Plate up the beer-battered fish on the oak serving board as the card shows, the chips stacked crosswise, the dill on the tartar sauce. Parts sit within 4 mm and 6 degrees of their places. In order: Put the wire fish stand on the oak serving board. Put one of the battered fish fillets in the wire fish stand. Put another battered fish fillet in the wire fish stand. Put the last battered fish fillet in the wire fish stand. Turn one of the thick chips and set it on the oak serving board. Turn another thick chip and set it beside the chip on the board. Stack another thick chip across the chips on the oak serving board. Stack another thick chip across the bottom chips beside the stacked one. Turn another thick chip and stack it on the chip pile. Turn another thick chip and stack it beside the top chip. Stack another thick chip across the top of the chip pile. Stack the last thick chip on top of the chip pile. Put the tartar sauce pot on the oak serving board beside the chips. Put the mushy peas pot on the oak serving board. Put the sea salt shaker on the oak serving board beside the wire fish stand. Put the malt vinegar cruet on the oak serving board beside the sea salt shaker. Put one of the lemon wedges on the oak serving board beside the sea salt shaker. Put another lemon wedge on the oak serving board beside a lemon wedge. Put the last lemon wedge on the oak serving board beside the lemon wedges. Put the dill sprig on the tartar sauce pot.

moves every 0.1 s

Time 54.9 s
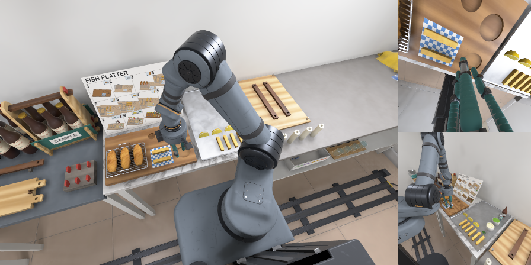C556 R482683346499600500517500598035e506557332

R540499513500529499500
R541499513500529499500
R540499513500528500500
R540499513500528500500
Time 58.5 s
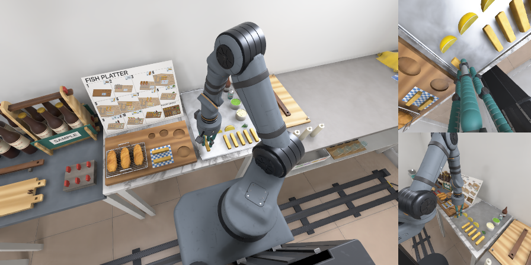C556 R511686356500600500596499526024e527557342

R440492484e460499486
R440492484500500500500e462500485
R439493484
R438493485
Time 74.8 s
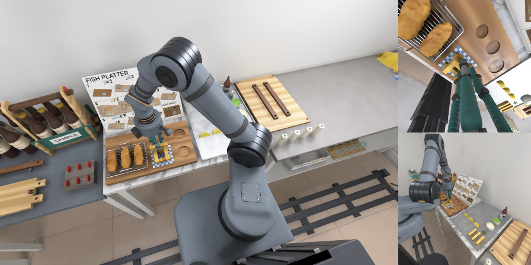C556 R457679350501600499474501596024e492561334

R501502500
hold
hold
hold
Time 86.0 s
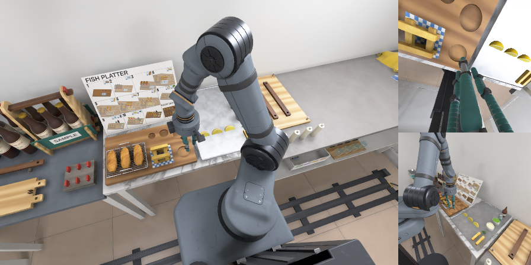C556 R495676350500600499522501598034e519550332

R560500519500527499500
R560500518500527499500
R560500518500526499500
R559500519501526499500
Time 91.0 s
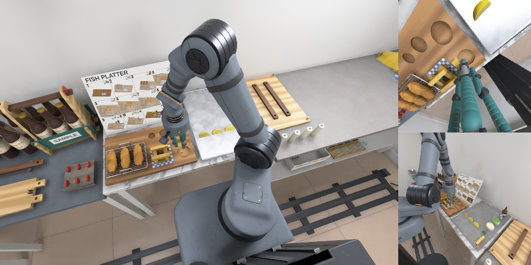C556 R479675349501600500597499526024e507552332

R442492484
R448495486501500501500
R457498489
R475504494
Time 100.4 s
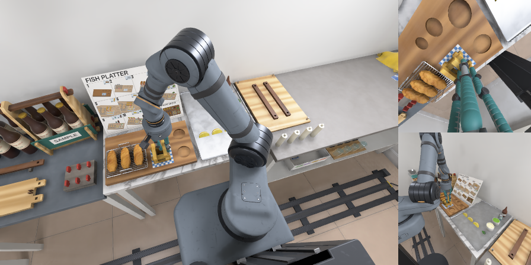C556 R466676346500600500596500526024e498555330

hold
R500504501
R500507501
R500508501
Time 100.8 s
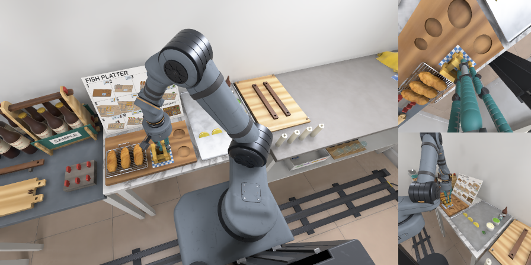C556 R466677346500600500596500526024e497556331

R500506500
hold
hold
R500501500500500499510
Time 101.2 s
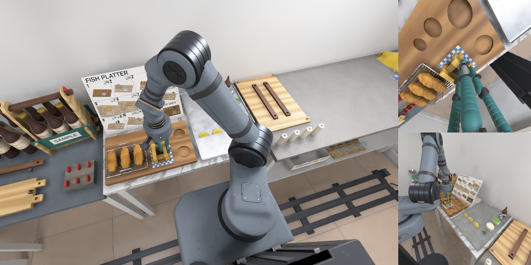C556 R465679346500600500597500526024e497557331

hold
R500501500500500500500
R500500500
R500499500
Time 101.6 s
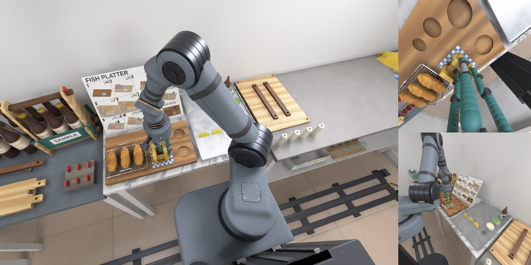C556 R466679346500600500597500526035e496557331

R500496500
R500492500
R500491500
R500491500
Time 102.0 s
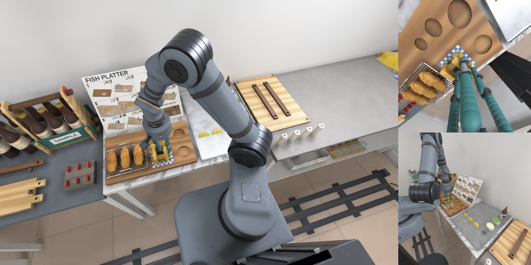C556 R466676346500600500596500526034e498555330

hold
R500498500
hold
hold
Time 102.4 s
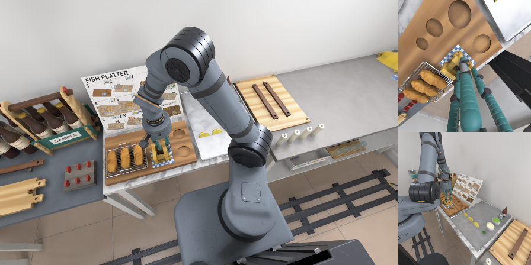C556 R466675346500600500597500526034e499554330

R504495503500500500538
R511490507
R525491515
R537495523
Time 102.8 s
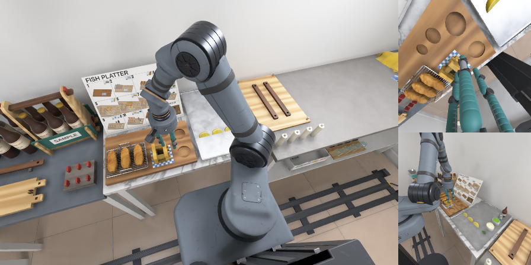C556 R473671351500600500596500526049e504552331

R546499529
R550501531
R551502532
R551502532
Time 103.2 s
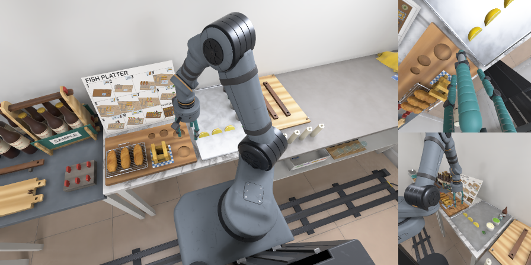C556 R492672362500600500596500526072e519551337

R551502531
R551502532
R551501532
R550501532
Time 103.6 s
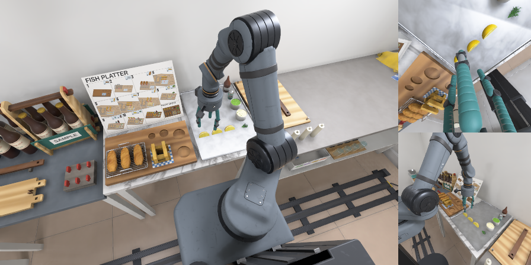C556 R518672378500600500596500526072e533552344

R550502532
R551502532
R551502532
R551502532
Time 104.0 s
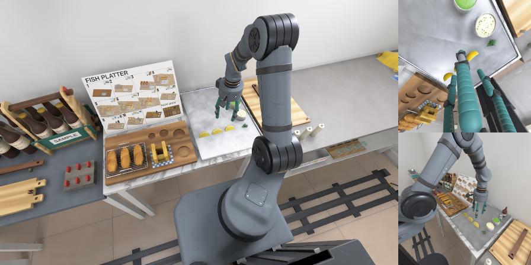C556 R541673392500600500596500526073e547556351

R551503532
R549505532
R541511527
R531517520e519522514
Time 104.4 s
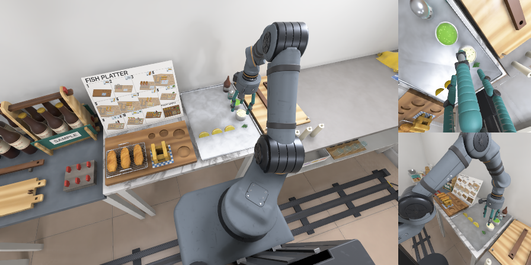C556 R561677404500600499596500526073e558563358

R516517511
R504513503501500500500
R499507500
hold
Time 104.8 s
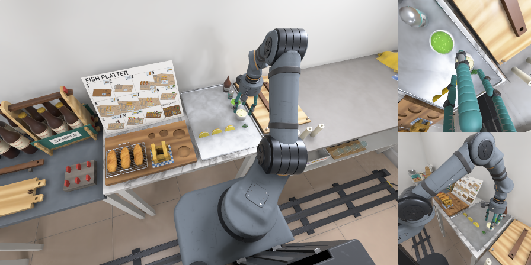C556 R564682406500600500596500526073e562569361

hold
hold
hold
R499507500
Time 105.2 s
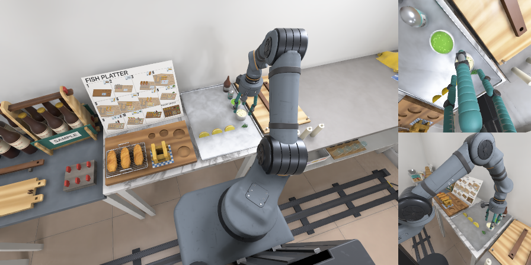C556 R564682406500600500596500526073e562569361

R499514499
R499518500
R500518500
R500514500
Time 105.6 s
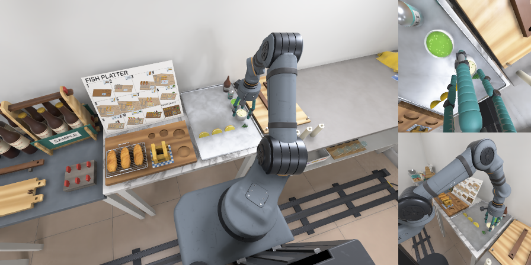C556 R563690405500600500596500526072e562573364

R500510500
R500505500
hold
hold
R500500500500500500481
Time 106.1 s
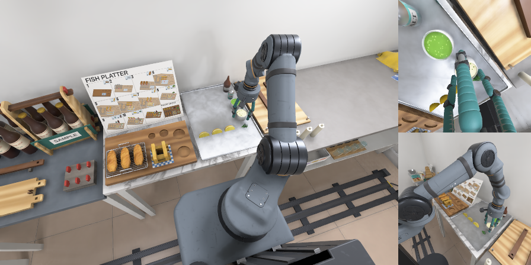C556 R563691406500600500596500526072e562574365

hold
hold
hold
hold
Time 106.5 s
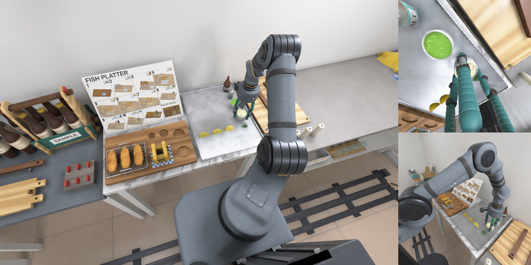C556 R563692406500600500596500526060e562574365

R500498500
R499491499500500500493
R496483497500500500504
R484478487
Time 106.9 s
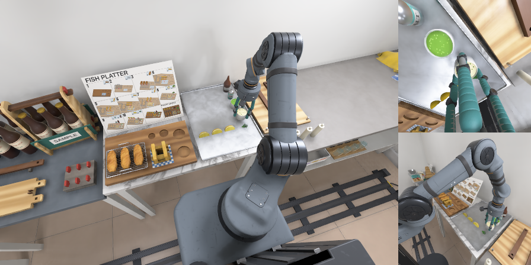C556 R563688405500600500596500526059e561572363

R469479477
R458486470
R453493465
R452496464
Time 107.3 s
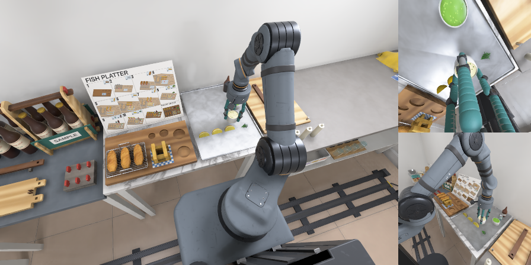C556 R546682393500600501597499526059e551562356

R453497464
R452497464
R452497464
R452497464e470495482
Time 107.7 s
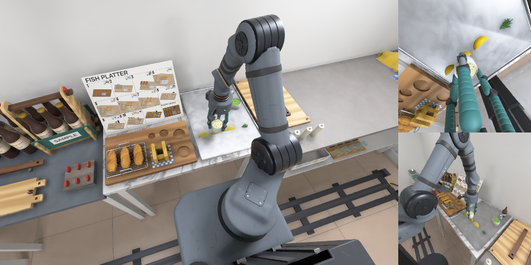C556 R524680378500600501597500526059e537556349

R452498464
R453497465
R452497465
R451498465
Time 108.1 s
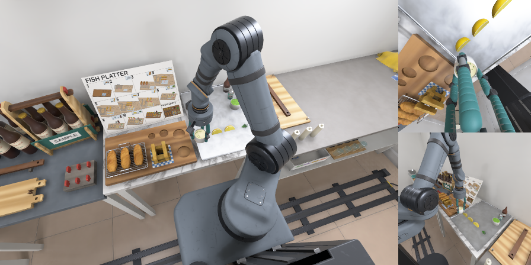C556 R503680362500600500597500526059e522554340

R453499466
R463505472
R474511480
R486513490
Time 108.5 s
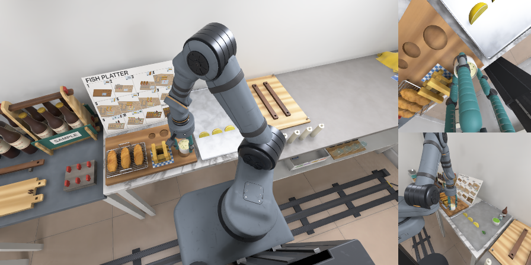C556 R486682350501600500597499526059e509555335

R496511497
R500505500
R501501501500500500500
hold
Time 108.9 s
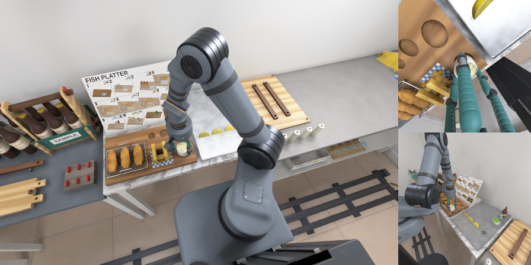C556 R485685349500600500597500526059e506557335

hold
hold
hold
hold
R500504500
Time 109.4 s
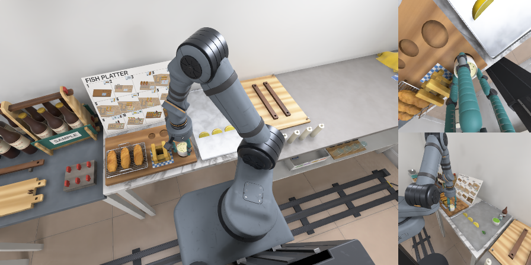C556 R485685349500600500596500526059e506557335

R501508500
R501508501
R500506501
R500505500
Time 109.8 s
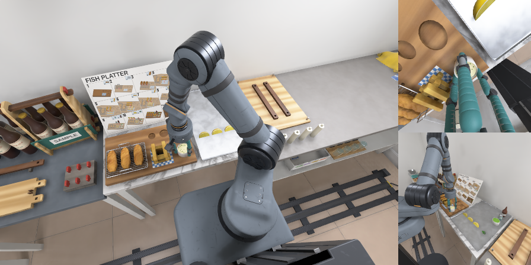C556 R485689349500600500597500526059e504560337

R500504500
R500502500
hold
hold
R500501500500500500513
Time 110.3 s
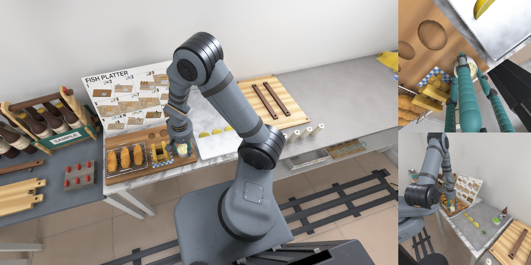C556 R485689349500600500596500526059e504561337

hold
hold
hold
hold
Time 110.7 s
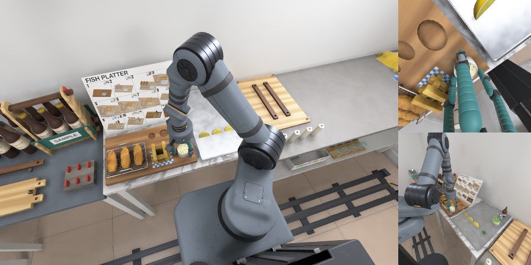C556 R485690349500600500596500526072e504561337

hold
hold
hold
R500490500
R502480502
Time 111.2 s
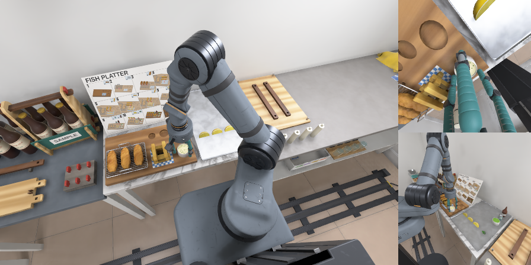C556 R485686349500600500596500526072e505559337

R514475514
R527475528
R536483539
R542493545
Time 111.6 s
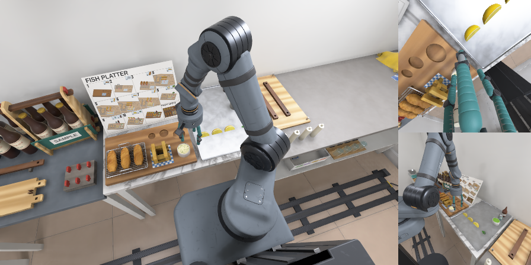C556 R495678360499600500596501526072e518553339

R544497548
R544498548
R544498547
R545498548
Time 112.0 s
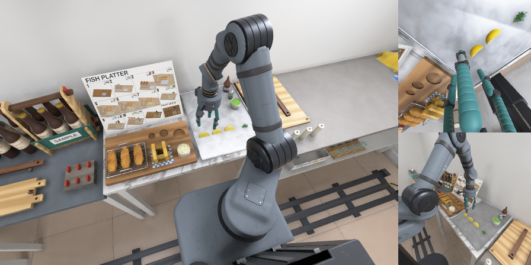C556 R515677381499600499596501526072e532556349

R544497548
R544497548
R544498547
R543498547
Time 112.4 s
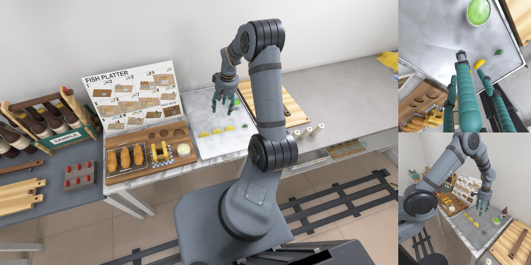C556 R537675404499600499596501526072e544562359

R543498548
R542500547
R538507542
R530514533
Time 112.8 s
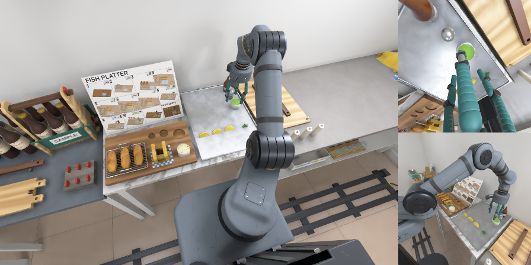C556 R555677422499600499596501526072e553574369

R517516520
R505514508
R499508502
hold
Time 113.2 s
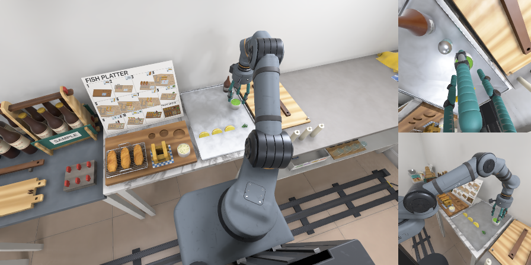C556 R558682426500600499596501527072e555582373

R499500500
hold
hold
hold
R499507500
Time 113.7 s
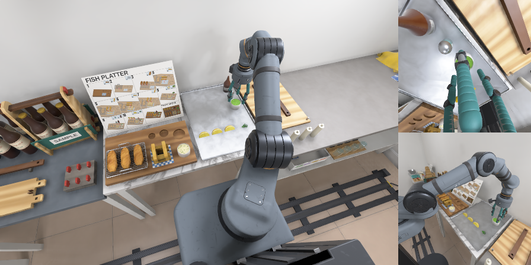C556 R558682426500600500596500526072e555581373

R499514500
R499518500
R499518500
R500515500
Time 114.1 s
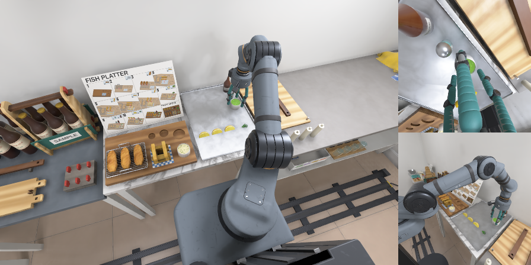C556 R558689426500600500596500526072e555585375

R500511500
hold
R500501500
hold
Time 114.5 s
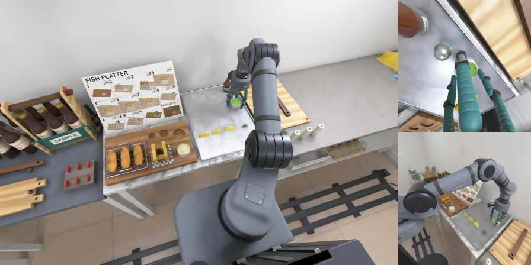C556 R558692426500600500596500526072e555587375

hold
R500500500500500500481
hold
hold
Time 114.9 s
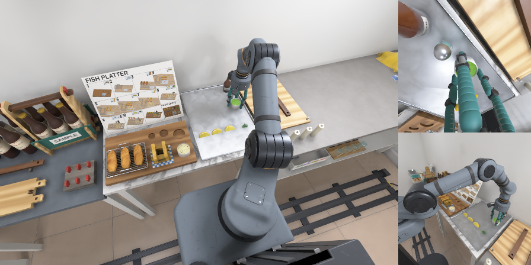C556 R558691426500600500596500526061e555587375

hold
hold
R500499500
R497491498
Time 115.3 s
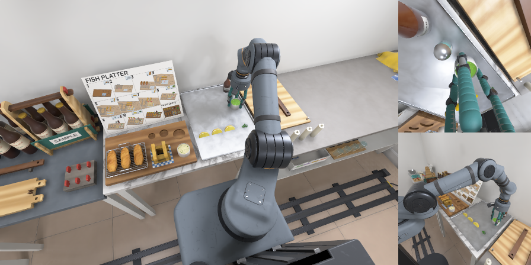C556 R557691425500600500596500526059e555587375

R492483495500500500504
R476482484e489478488
R460487473e480474484
R451491467e472473483
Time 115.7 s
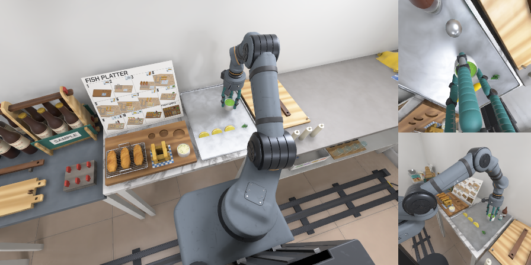C556 R547685419500600501596500526059e549577370

R447494465e471478482
R445495465499500500500
R447495464
R447495464
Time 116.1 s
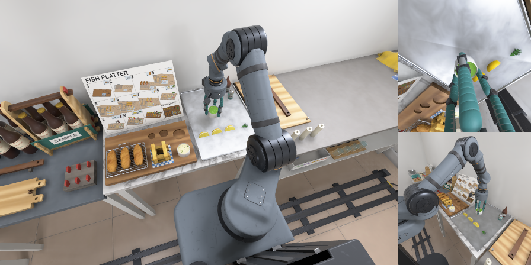C556 R521682402500600501597499526059e536568362

R446496465
R446496465
R446495464
R446495465
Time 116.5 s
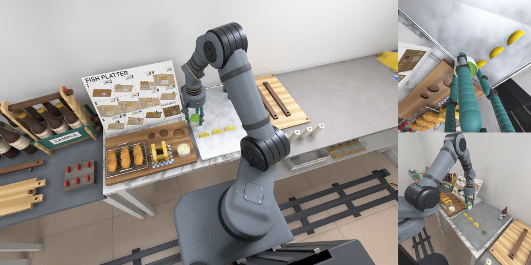C556 R497681387500600501597499526059e520563354

R448497466
R455502470
R465506477
R481510488
